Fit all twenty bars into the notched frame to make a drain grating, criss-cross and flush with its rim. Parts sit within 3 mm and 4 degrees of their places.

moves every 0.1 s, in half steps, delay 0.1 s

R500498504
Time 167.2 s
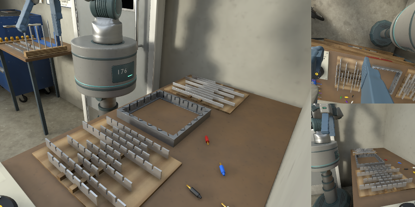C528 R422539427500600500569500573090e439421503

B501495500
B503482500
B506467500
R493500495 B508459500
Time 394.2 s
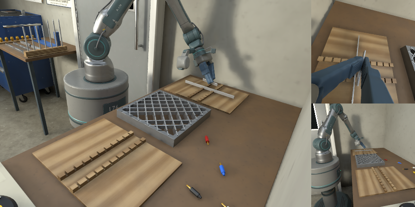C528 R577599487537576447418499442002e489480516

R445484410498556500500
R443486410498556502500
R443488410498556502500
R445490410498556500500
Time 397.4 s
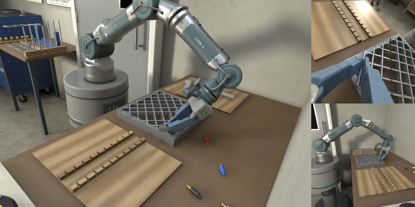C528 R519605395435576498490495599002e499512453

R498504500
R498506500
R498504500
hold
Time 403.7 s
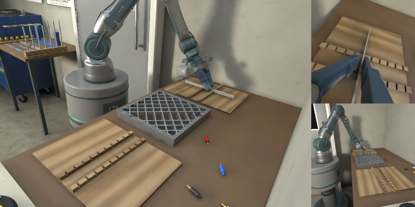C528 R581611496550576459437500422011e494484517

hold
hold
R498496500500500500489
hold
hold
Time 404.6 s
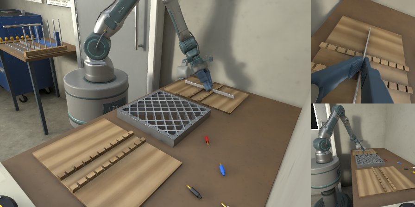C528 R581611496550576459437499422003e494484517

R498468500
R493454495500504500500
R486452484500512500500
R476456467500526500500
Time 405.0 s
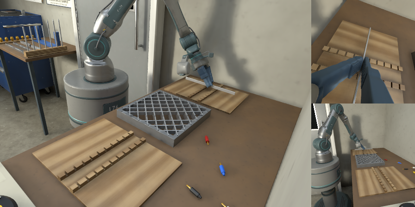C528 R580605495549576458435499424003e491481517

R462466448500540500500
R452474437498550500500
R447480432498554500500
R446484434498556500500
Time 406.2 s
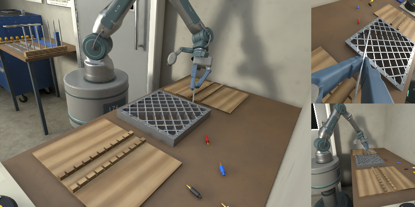C528 R549596457482577438403498526003e491481506

R446496440500554500500
R446498440498554500500
R446500440498554502500
R449502442500554502500
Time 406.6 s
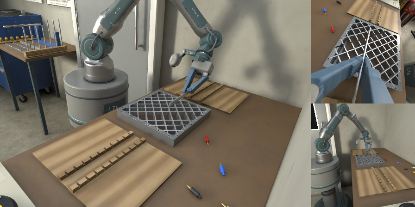C528 R538596444458576451422497562003e494485496

R449502442500554500500
R447504442500552500500
R449506444500552500500
R451510445500552500500
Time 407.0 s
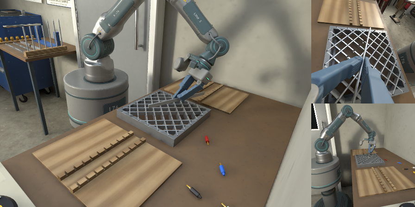C528 R527597431442576472453496588003e496490483

R453516445500552500500
R458522455500542500500
R470526469500528500500
R484522486498516500500
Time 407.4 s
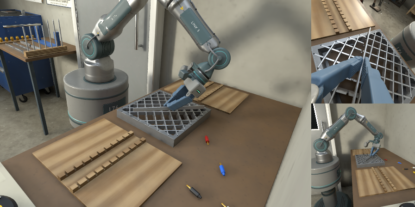C528 R518602420436576496488495599003e496497468

R493510495
hold
hold
hold
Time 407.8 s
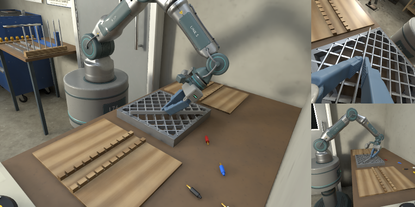C528 R517604420435576497490496599003e496499466

R500498500502500498500
R502498500502500496500
R502500500502500496500
R500502500
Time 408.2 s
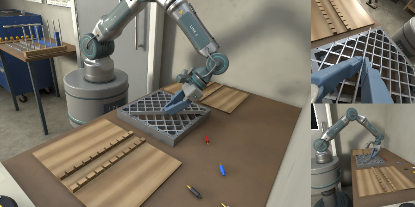C528 R517604419437577497490495599003e496498466

R500504500
R498504500
R496504502
R494502501
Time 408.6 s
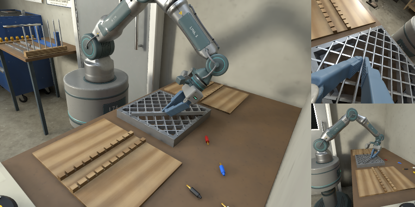C528 R518605419437578498490495599003e496499466

R494500501
R496502500500500502500
R498502500500500504500
R500504500
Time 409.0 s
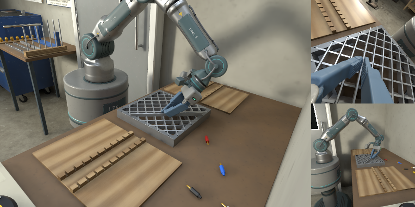C528 R517606419436577498490495599003e496499465

R500504500
R498502500498500500500
hold
hold
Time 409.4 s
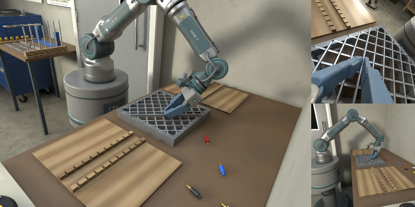C528 R517608419435576497490495599003e497501465

hold
R498498500500500500510
R498498500500500500505
hold
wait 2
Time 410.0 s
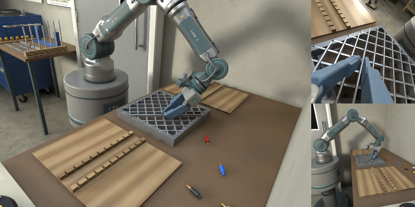C528 R517608419435576498490495599011e498501465

hold
hold
hold
hold
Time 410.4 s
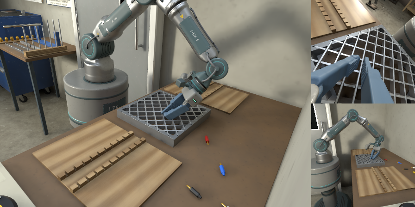C528 R517608419435576498490495599011e498501465

R498494502
R498488504
R498482504
R498478502
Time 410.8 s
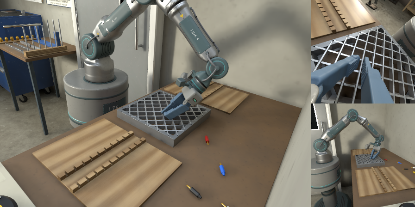C528 R517606420435576497490495599011e497500466

R498476502
R498476502
R498482500
R498492500
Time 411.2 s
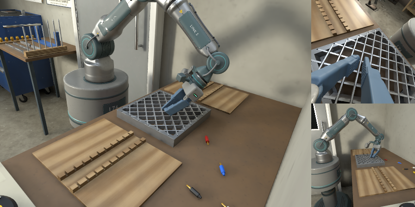C528 R517602420436576497490495599011e496498467

hold
hold
hold
R500478504500500500539
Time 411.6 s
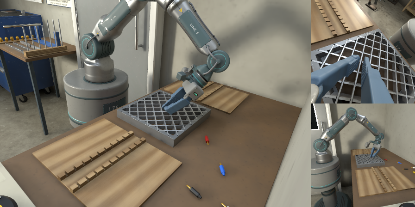C528 R517601420435576498490495599011e496498467

R505454509
R517430522
R524418531
R526428533
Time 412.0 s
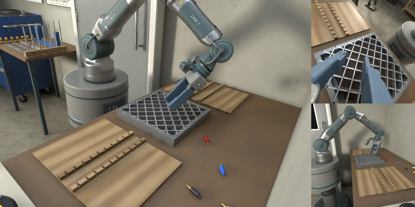C528 R521589424436576497490495599050e493493471

R521452528
R512478517
hold
hold
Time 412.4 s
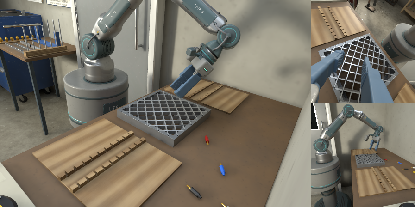C528 R524582428435576497490495599050e493491474

hold
hold
hold
hold
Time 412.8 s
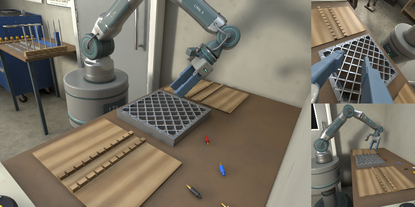C528 R524583428435576498490495599050e493491474

hold
hold
R498496500
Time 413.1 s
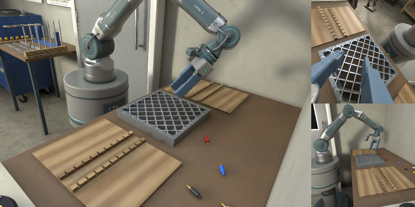C528 R524583428435576498490495599050e493491474

done
